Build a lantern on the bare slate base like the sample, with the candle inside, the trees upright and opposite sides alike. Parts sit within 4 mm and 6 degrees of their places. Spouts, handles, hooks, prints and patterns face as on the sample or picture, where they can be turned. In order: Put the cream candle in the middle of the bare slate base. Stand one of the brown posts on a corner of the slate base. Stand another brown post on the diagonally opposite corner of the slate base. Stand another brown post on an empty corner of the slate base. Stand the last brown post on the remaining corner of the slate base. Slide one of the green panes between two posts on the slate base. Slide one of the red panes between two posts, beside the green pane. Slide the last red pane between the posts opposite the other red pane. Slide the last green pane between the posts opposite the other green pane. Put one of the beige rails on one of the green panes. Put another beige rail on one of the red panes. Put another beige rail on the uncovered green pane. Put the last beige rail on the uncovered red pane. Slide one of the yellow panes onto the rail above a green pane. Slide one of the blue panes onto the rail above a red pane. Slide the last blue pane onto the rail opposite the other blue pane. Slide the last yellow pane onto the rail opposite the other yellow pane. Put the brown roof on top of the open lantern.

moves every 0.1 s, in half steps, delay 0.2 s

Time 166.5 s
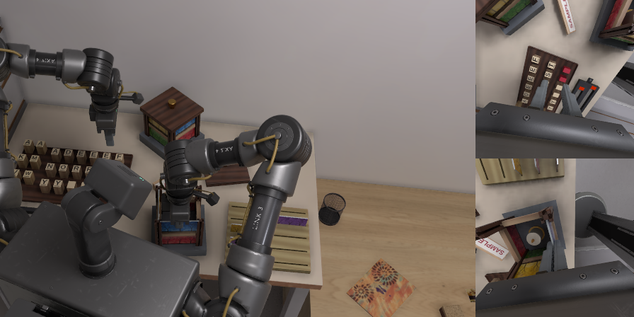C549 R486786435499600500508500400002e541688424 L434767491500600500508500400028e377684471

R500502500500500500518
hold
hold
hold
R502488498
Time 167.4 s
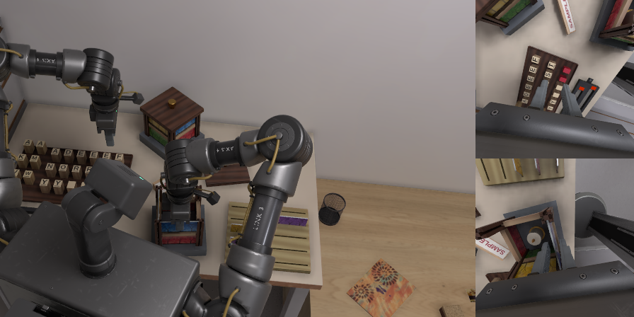C549 R487783435499600500508500400020e543684421 L434768491500600500508500400028e377684471

R594482485500508500500
R606502483500508500500e591504445
R609510482498508500500
R606518483498510498500
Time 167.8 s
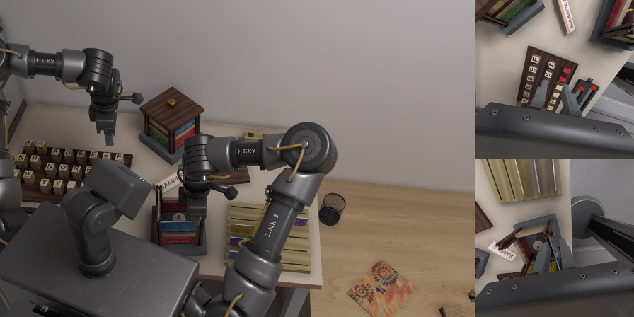C549 R503776432499600500504500400020e560682411 L434767491500600500508500400028e377684471

R601530482500510498500
R590546484500508498500
R574562488e556548480
R553572492500504500500e535552498
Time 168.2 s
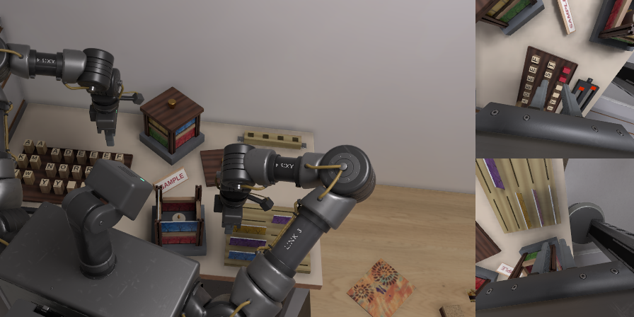C549 R524781429500600500497500400020e577689401 L434767491500600500508500400028e377684471

R534576495
R519568498
R507554497
R502534498
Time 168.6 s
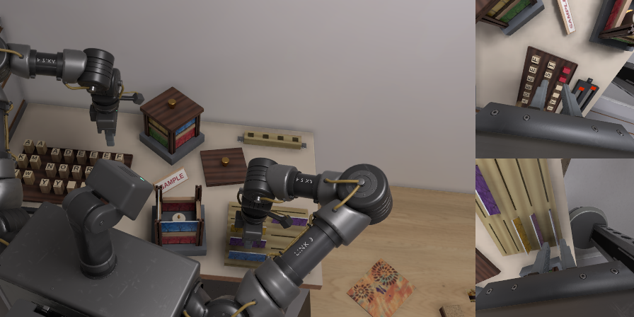C549 R535796427499600500495500400020e584700402 L434767491500600500508500400028e377684471

R500516500
hold
hold
hold
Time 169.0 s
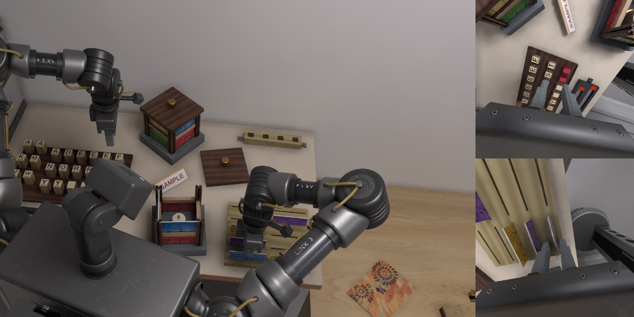C549 R535802427500600500495500400020e584704404 L434767491500600500508500400028e377684471

hold
R500516500
R500532500
R500538500
R500532502
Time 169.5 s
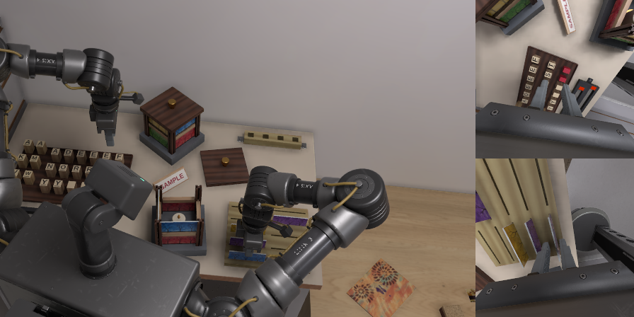C549 R535804427500600500495500400020e584707405 L434767491500600500508500400028e377684471

R500520500
hold
hold
R498498500500500498480
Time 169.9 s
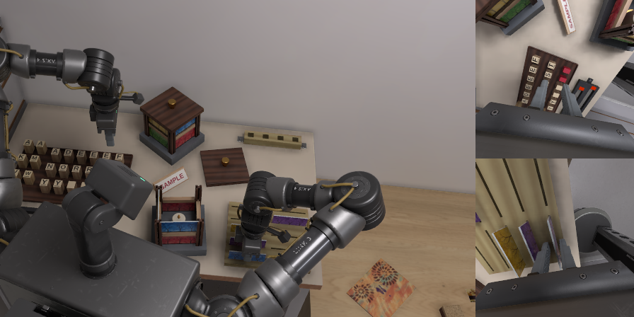C549 R535810427500600500495500400020e585710407 L434768491500600500508500400028e377684471

hold
R500500500
hold
hold
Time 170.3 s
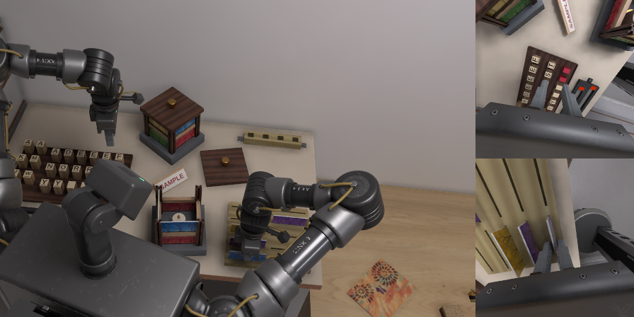C549 R535809427500600500495500400003e584710407 L434767491500600500508500400028e377684471

hold
R500478500
R498454500e498458483
R495428503500492502500e494438472
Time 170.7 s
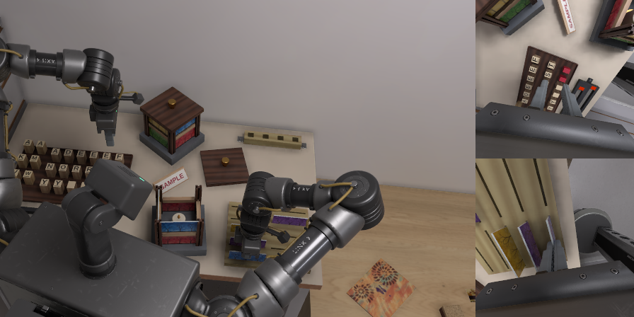C549 R535808427500600500495500400002e584709407 L434768491500600500508500400028e377684471

R490412506500482502500
R483416511500472500500
R480430514500464500500
R478448515500460500500
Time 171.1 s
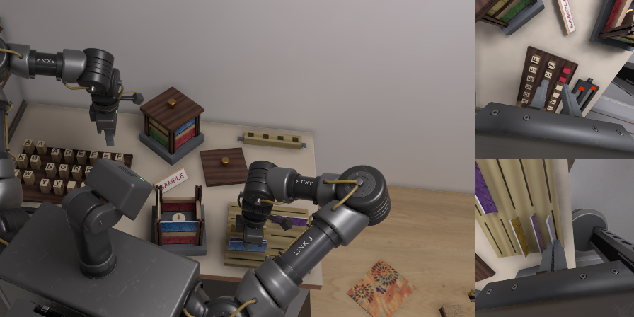C549 R533792428500600501506501400002e582696401 L434767491500600500508500400028e377684471

R480458516500460500500
R480466516500460500500
R478472515500462502500
R478476514500462502500
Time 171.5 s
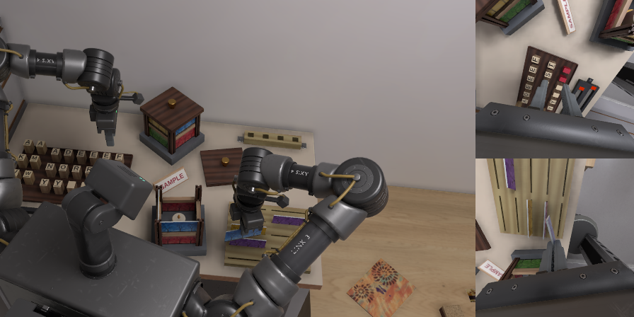C549 R529782432500600500534500406002e578690401 L434768491500600500508500400028e377684471

R478478515500460500500e478480507
R478480515500460500500e478480507
R478482515500460500500e480484508
R478484515502462502500e484488507
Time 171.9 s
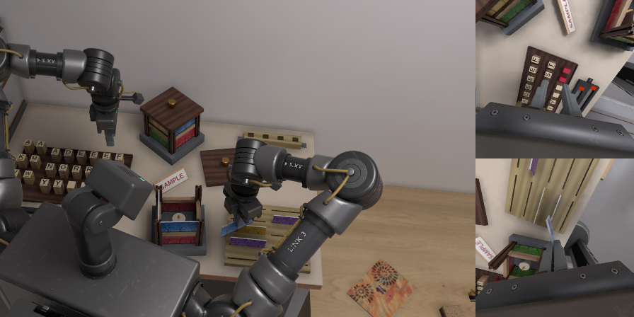C549 R524778435499600500559500420002e574687403 L434768491500600500508500400028e377684471

R480486514502462502500
R480488514502462500500
R478488515500460500500
R478490515500460500500
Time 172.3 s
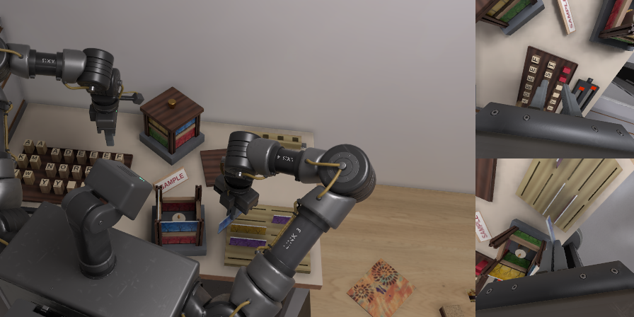C549 R520775438498600500579502439002e570684404 L434767491500600500508500400028e377684471

R478490515502460502500
R478490514502460502500
R478488514502460500500
R480490514502462500500
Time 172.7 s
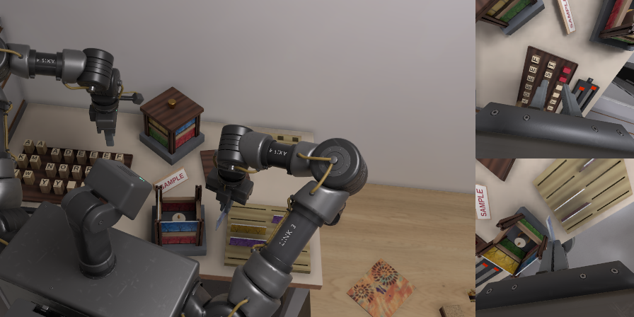C549 R515773441497600500594502465002e566683407 L434768491500600500508500400028e377684471

R478490515502460500500
R478490515500460500500e476488507
R478490515500460500500e474486506
R480488516502462500500e478488507
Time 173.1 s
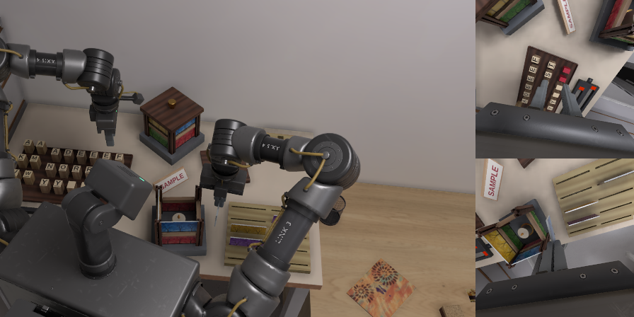C549 R511771444497600500600503493002e561681409 L434768491500600500508500400028e377684471

R478488515502460502500e480490508
R478490514502460502500
R480490514502462500500
R480490516502462500500
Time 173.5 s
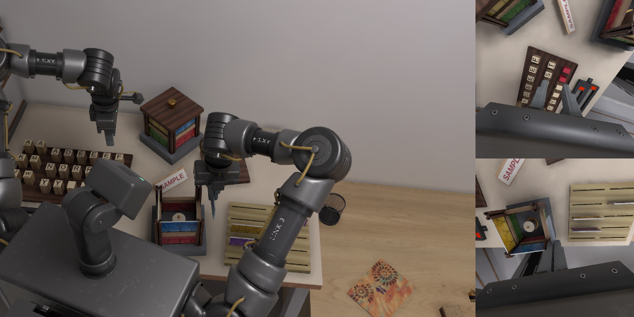C549 R507768447496600500598504521002e557679410 L434767491500600500508500400028e377684471

R478490515502460500500
R478490514502460500500
R478490514502462500500
R478488515502462502500
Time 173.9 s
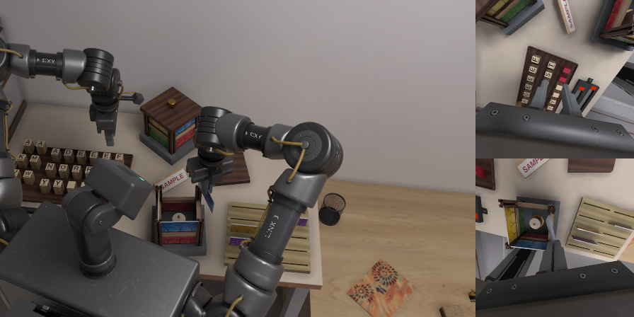C549 R502766450496600500588503548002e552678412 L434768491500600500508500400028e377684471

R478490515502460502500
R480490514502460500500
R480490514502460500500
R480488516502462500500
